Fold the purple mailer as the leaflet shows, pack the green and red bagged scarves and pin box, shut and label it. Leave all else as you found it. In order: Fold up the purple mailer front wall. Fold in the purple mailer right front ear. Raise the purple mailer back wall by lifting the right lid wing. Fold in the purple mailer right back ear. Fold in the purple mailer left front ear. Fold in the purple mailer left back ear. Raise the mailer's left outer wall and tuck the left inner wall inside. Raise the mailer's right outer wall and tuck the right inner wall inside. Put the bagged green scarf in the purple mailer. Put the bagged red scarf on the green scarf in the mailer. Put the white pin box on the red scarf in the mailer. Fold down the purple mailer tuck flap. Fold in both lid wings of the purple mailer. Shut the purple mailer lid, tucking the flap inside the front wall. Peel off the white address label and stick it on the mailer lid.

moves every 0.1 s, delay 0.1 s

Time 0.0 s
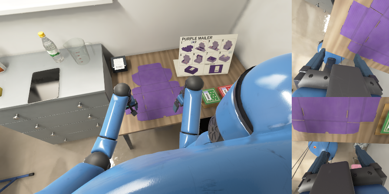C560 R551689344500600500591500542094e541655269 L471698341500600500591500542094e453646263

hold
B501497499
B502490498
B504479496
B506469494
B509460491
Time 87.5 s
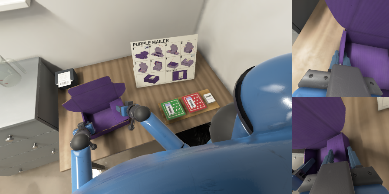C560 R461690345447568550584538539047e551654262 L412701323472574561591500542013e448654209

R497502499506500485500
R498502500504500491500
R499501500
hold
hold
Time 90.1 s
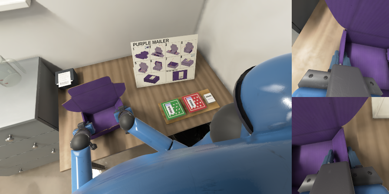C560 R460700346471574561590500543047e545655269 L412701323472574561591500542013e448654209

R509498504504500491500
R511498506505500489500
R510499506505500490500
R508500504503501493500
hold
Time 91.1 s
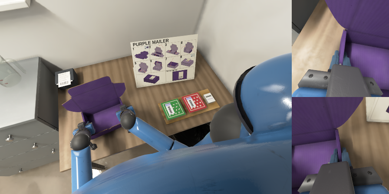C560 R464699347474574562590495543014e546655268 L412701323472574561591500542013e448654209

R499506500
R499509500
R500512500
R500514500
R500515500
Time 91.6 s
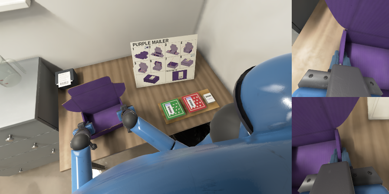C560 R463699348471573561591500542014e546655268 L411701323472574561591500542013e447654210

hold
hold
R500506500
R500502500
R500501500
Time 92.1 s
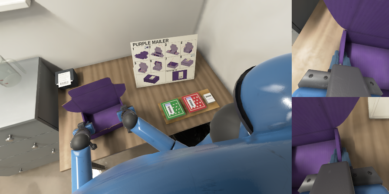C560 R463700348471574561590500543014e546655268 L411701323472574561591500542013e447654210

hold
hold
R499501500
R498501500 L499501500 B499500498
R496501500499499500500 L497501500500499500500 B499501496
R495501501499498500500 L497501499 B498502494
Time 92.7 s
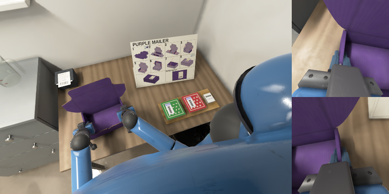C560 R463700347471574561590500543013e547655267 L411701322472574561591500542013e448654209

R493501501 L496501499500499500500 B497503492
R491501501499498499500 L494501498500498500500 B497503490
R490501501499497500500 L493501498500498500500 B496503488
R489501502499497500500 L492501497500497500500 B496504486
R488501502499497500500 L492501497500497499500 B495504485
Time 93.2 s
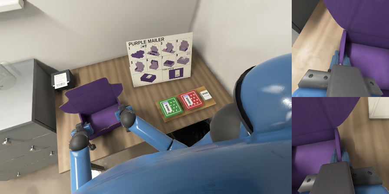C560 R459701348469574560589500546013e544655270 L408701321469574560589500546013e448654209

R487501502500496500500 L491501496500497499500 B495505483
R486501502500496500500 L490501496500497500500 B494505482
R485501502500496500500 L489501496500496500500 B493506480
R484501501500496500500 L489501495500496500500 B493506480
R483501501500495500500 L489501495500496500500 B493506479
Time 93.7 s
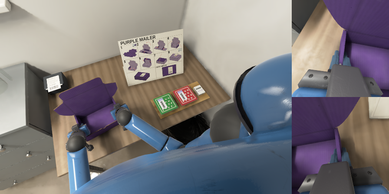C560 R452701349465574557585500553013e540655273 L403701319465574557585500552013e449654209

R482501501499495500500 L488501494500496500500 B493506478
R482501501499495500500 L488501494500496500500 B493507477
R482501500500495500500 L488501494500496500500 B492507476
R482501500500495500500 L488501493500496500500 B492507476
R482501500500495500500 L488501493500495500500 B492506477
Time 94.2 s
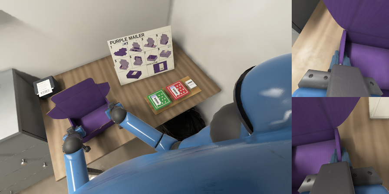C560 R442701350460574554580500560013e534655276 L397701315460574554580500559013e450653209

R482501499500495500500 L488501493500495500500 B493507477
R482501499499495500500 L488501493500496500500 B493507477
R483501499499495500500 L489501493500496500500 B493507477
R483501499500495500500 L489501493500496500500 B493506478
R484501498500496500500 L490501493500496500500 B493506479
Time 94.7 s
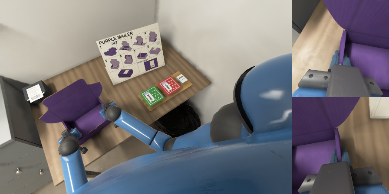C560 R433701349455574550574500567013e528654279 L391701311455574550575500566013e451653209

R485501498500496500500 L490501493500496500500 B493505480
R485501498500496500500 L491501494500496500500 B494505481
R487501498500496500500 L492501494500497500500 B494505482
R488501498500497500500 L493501495500497499500 B495505484
R489501498500497500500 L493501495500497499500 B495504485
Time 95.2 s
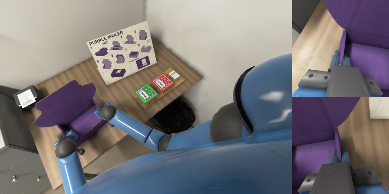C560 R425701348451574547569500572013e523653282 L386701307452574547570500572013e452653209

R490501498499497500500 L494501495 B496504487
R492501499499497500500 L495501496500498500500 B496503489
R493501499 L496501497 B497503491
R494501499500498499500 L497501498500499500500 B498502493
R496501499 L498501499500499500500 B498501495
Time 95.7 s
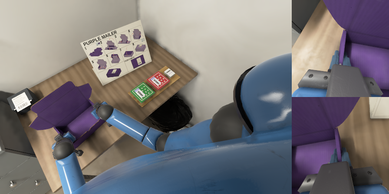C560 R421701348449574544566500575013e520652283 L383701304450574545566500575013e453653209

B499501496
R499501500 L500501500
hold
hold
R500500501500500500500 L500500501500500500500
hold
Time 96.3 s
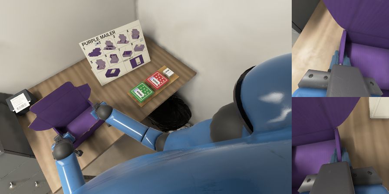C560 R420701347449574544565500576013e520652283 L383701304449574544566500575013e453653209

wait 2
R500500500500500500540
R500500500500500500540
R500500500500500500540 L500500500
R500500500500500500540
R500500500500500500528
hold
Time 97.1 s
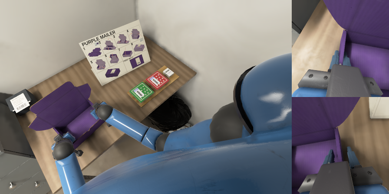C560 R420701347449574544565500576050e520652283 L383701304450574544566500575013e453653209

hold
hold
R505492497
R518472488
R532458485499501502500
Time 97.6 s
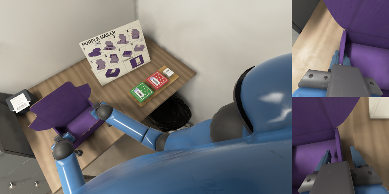C560 R421699347449574544565500576064e521652282 L383701304450574544566500575013e453653209

R542457494497505507500
R548467504495510513500
R551481509492515521500
R552492511490519526500
R552497511489521528500
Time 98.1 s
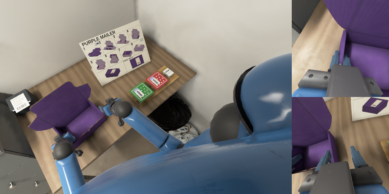C560 R444681345442567546573519565064e541655271 L383701304450574544566500575013e453653209

R551497510489521528500
R552497510490521528500
R551498511490521528500
R551499511489521528500
R549504512489520527500
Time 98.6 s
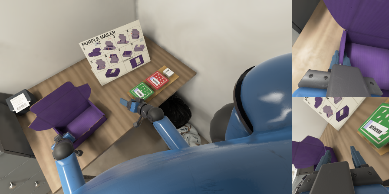C560 R472679351432543559568569527064e556651249 L383701304449574544566500575013e453653209

R545511513490519526500
R542518515491519525500
R539525517491518524500
R535530517491517523500
R524522512494512516500
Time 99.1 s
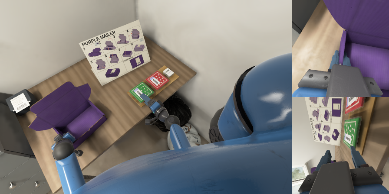C560 R497687358440525576529595492064e548649239 L383701304449574544566500575013e453653209

R510509505498506507500
hold
hold
hold
hold
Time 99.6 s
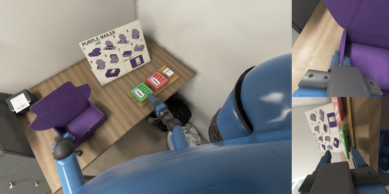C560 R503693362446520582514598485064e546650241 L383701304449574544566500575013e453653209

hold
R499499500
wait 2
R497502506
R494504513
R492504516
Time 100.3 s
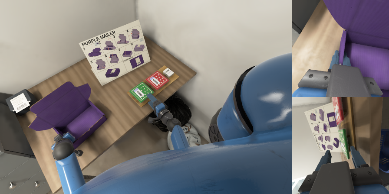C560 R502693362446520582514598485064e546650242 L383701304449574544566500575013e453653209

R492503516
R492502515
R492501514
R494500508
hold
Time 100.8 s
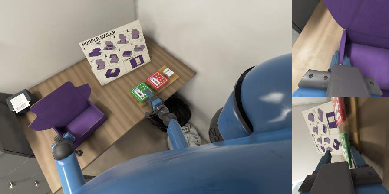C560 R498694371446520582514598485064e546653251 L383701304449574544566500575013e453653209

R500500500
hold
hold
hold
R501500500
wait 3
R500500500500500500460
R500500500500500500460
R500500500500500500460
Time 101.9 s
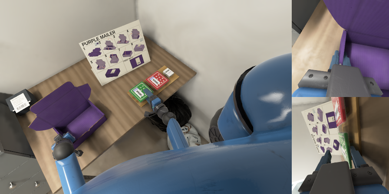C560 R498695372446520582514598485064e546653251 L383701304449574544566500575013e453653209

hold
R500499500500500500460
R500499500500500500470
R500500500
hold
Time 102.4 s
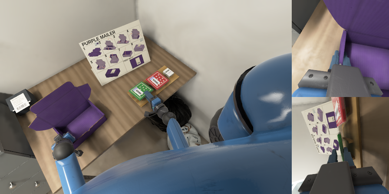C560 R498694372446520582514598485024e546653251 L383701304449574544566500575013e453653209

hold
hold
R500496500
R500490500
R495480499500495500500
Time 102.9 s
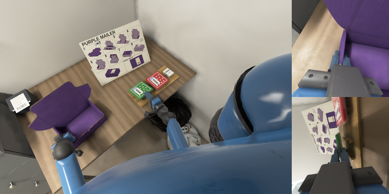C560 R498693371446521582514598485011e546653251 L383701304449574544566500575013e453653209

R487469497500487500500
R479468496500479499500
R473476495500474498500
R471483494500471498500
R470487493500469499500
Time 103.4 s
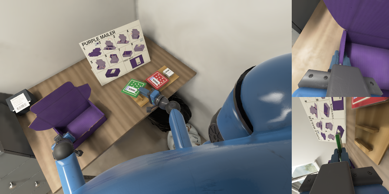C560 R488680369422522559520597490011e544654255 L383701304449574544566500575013e453653209

R470490493500469499500
R469491493500469499500
R469494493500469499500
R469496493500469499500
R469497493500470499500
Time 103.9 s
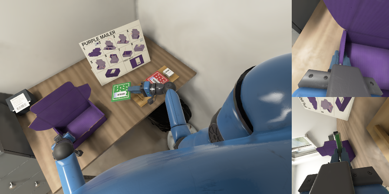C560 R471676366403525507525597503011e540655280 L383701304450574544566500575013e453653209

R468498492500470499500
R464498488500470498500
R459497482501472497500
R455496475502478497500
R454495469503485496500
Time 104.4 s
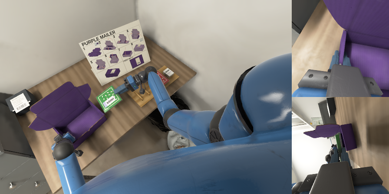C560 R451675358415529456523596518011e529646308 L383701303450574544566500575013e453653209

R455495465503490496500
R455494465503492497500
R455494464503493497500
R455494465504493496500
R465496473503495497500
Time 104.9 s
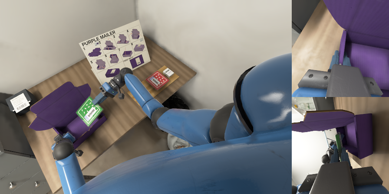C560 R426672339428538442526592528011e516643309 L383701304449574544566500575013e453653209

R484498488
R497499498
hold
hold
hold
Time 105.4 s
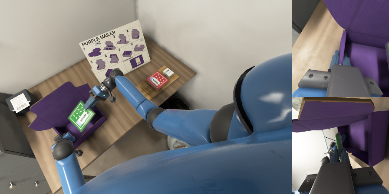C560 R419671334430540441527591531011e511642307 L383701304449574544566500575013e453653209

R493509497504500497500
R486518495508500493500
R483521493509500492500
R484521493509500493500
R487520494506500495500
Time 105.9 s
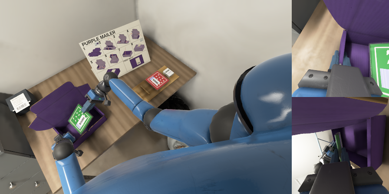C560 R413679332435553446535584540011e508641307 L383701304449574544566500575013e453653209

R490518494503500497500
R491517494502500498500
R492516494502500499500
R496509497
R499502499
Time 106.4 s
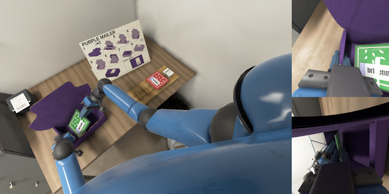C560 R408689328437559449539580546011e503639306 L383701304449574544566500575013e453653209

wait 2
R500500500500500499540
R500500500500500499540
R500500500500500500540
R500500500500500500540
R500499500500500500534
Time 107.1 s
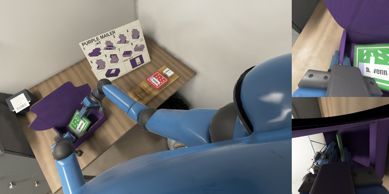C560 R407689328438560449539580546030e503639306 L383701304449574544566500575013e453653209

hold
hold
hold
R500501500
R499504498504500497500
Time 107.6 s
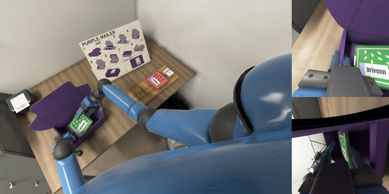C560 R407689328438560449539580546064e503639306 L383701304449574544566500575013e453653209

R498507497508500493500
R499510498510500492500
R500511501510500492500
R501512502509500491500
R502512503509500491500
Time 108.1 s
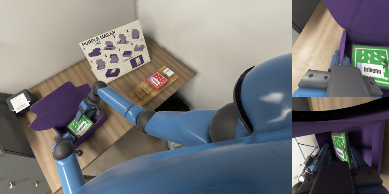C560 R407694328446574460549566557064e501639303 L383701304449574544566500575013e453653209

R502511502510501492500
R502510502510500492500
R502510501510500492500
R503505502509500492500
R512482506505500495500
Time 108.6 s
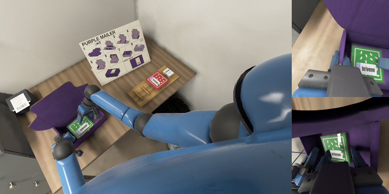C560 R408700329459588475558546567064e498639300 L383701304449574544566500575013e453653209

R522458512
R533454517
R540461522500500500500
R544473530
R547483534499502501500
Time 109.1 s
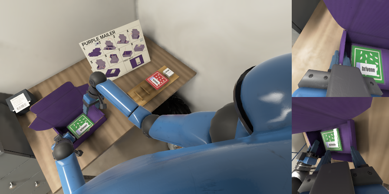C560 R424680338461590478560542568064e505643300 L383701304449574544566500575013e453653209

R551489533499507505500
R554494528499513509500
R555498523498518513500
R556500520498522516500
R556501519498524517500
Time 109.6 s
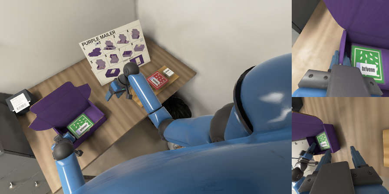C560 R453676354443581487566554553064e524649298 L383701304449574544566500575013e453653209

R556501519498524517500
R557501520498525517500
R558501520498525517500
R558501520499525517500
R558502521499525517500
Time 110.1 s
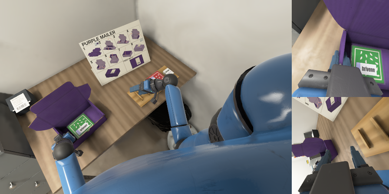C560 R485677365421558517561577519064e540655278 L383701304449574544566500575013e453653209

R558504522498526518500
R558508523498526518500
R555517525498525517500
R552526527498525517500
R549532528498525516500
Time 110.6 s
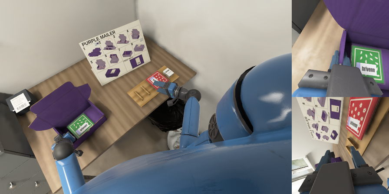C560 R516682377422532554534594493064e541655269 L383701304449574544566500575013e453653209

R545532526498522515500
R527520516499514509500
R509508506
hold
hold
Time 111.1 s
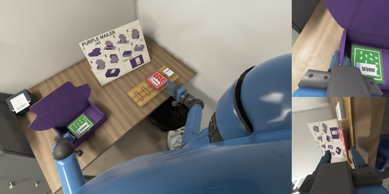C560 R531693386435521573514598484064e542655272 L383701304449574544566500575013e453653209

hold
hold
hold
R499500500
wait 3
R494502508
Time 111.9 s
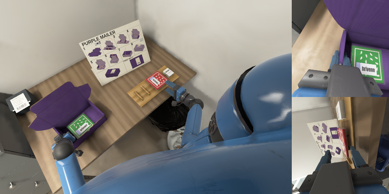C560 R531693386435521573514598484064e542655272 L383701304449574544566500575013e453653209

R487504517
R484504519
R485503517
R491501510
hold
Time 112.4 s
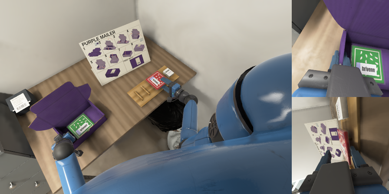C560 R524694394435521573514598484064e544655278 L383701304449574544566500575013e453653209

R500499500
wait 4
R501500499
hold
hold
hold
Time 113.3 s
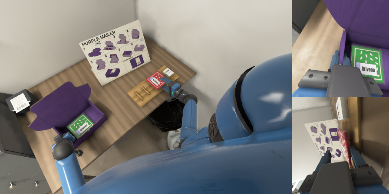C560 R525694394435521573514598484064e544655279 L383701304449574544566500575013e453653209

R500499500500500500460
R500499500500500500460
R500500500500500500460
hold
R500499500500500500460
R500499500500500500469
hold
